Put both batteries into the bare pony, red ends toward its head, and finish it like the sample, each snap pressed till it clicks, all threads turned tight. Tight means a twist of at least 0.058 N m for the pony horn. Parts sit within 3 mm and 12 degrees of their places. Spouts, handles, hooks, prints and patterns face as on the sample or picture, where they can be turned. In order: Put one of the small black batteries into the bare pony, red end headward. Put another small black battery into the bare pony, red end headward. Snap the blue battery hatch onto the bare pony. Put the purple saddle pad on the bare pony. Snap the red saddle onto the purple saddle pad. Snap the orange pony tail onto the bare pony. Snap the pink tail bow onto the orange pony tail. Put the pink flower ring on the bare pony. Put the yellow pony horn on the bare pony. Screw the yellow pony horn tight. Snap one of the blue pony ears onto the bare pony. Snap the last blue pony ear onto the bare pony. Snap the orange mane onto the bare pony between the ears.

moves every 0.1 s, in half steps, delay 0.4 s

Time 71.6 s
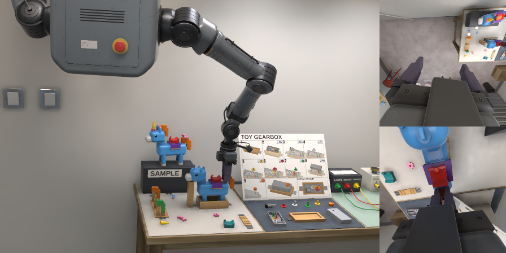C514 R546681739500600500477500597013e565563685 L408564731500600500600500498094e346455708

R493526481
R493526481
R491526482
R495516490497500500500
R497504497499500502500
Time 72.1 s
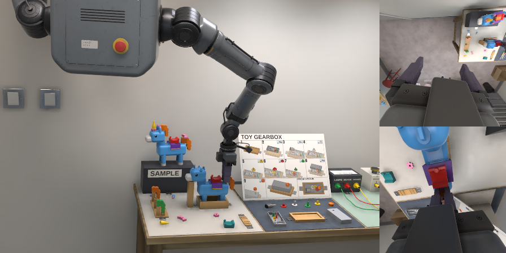C514 R546682738501600501478500597013e565563685 L409564731500600500600500498094e346455708

R498498499499498502500
R500494500e503490505
R502492501
hold
hold
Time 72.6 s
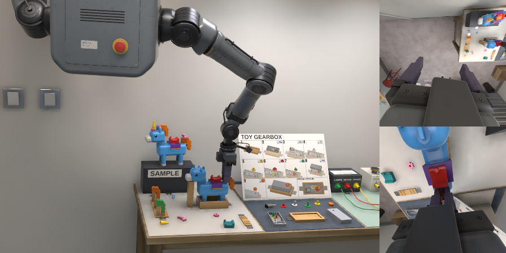C514 R546681738501600500478500597013e565563685 L408564731500600500600500498094e346456708

hold
hold
R500502500
R500504500499500502511
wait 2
R500500500
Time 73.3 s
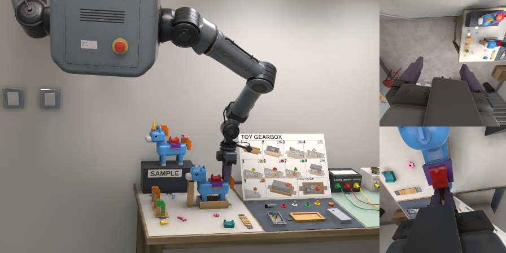C514 R546681739500600500477500597013e565562686 L408564731500600500600500498094e346455708

hold
hold
R500498500
R500486500
R498470499500500500531
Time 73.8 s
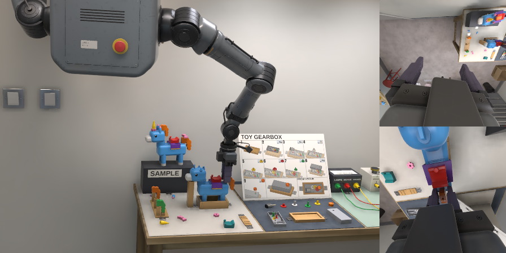C514 R546681739500600499477500597024e565563686 L408564731500600500600500498094e346455708

R495446496500498500500
R488426487500496500500
R464420465500492500500
R438426440500488500500
R421446423500484500500
R412466415499482502500
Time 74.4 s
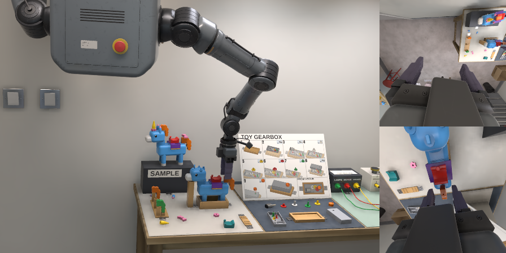C514 R545672738500600500476500597055e569556683 L408564731500600500600500498094e346455708

R406490410499480502500
R406510410500480500500
R412538415500480500500
R420562424499480502500
R435588440499480502500
